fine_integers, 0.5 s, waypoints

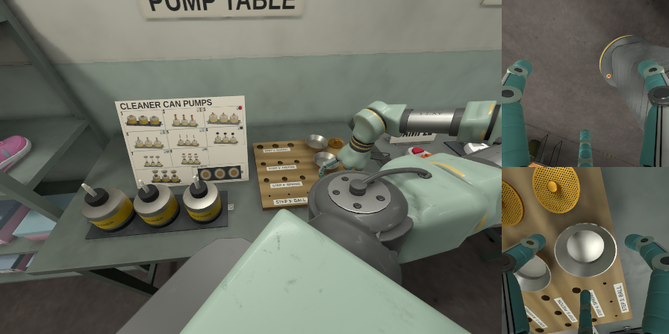R 86 -576 61, 0 0 -100, 7 100 0, 114, tips 0 -65 147, 56 33 147, -56 33 147. L 301 382 189, 0 0 -100, 33 -95 0, 142, tips 0 82 147, 71 -41 147, -71 -41 147. Base. Head -50 48. Camera 72 -61 568, 43 -52 -74, -77 -64 0
8606,-57599,6131,-1151,-31356,15,11421,0,-6529,14651,5621,3268,14667,-5620,3266,14664,30110,38247,18879,-30975,-5194,42,14210,0,8201,14657,7109,-4104,14653,-7109,-4104,14653,0,0,0,-8770,8361

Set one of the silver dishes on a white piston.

8485,-57531,1789,-1152,-31465,29,10294,0,-5829,14651,5099,2929,14665,-5079,2913,14661,30107,38269,18867,-30982,-5195,58,14210,0,8202,14656,7110,-4105,14652,-7109,-4104,14653,8,-3,1,-8768,8361
